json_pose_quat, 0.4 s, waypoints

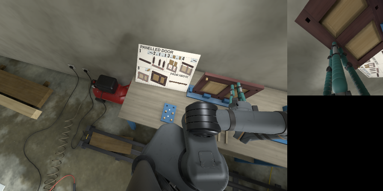R 598 -56 1057, 94 31 -16, -16 -4 -99, 23. Base. Camera -11 203 1720, 33 23 -91, 57 -82 0
{"arm": {"position": [0.598, -0.056, 1.057], "rotation": [0.528, -0.615, 0.449, -0.375], "gripper": 0.023}, "base": [0.000, 0.000, 0.000]}

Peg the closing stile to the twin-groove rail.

{"arm": {"position": [0.580, -0.057, 1.055], "rotation": [0.523, -0.621, 0.452, -0.370], "gripper": 0.027}}
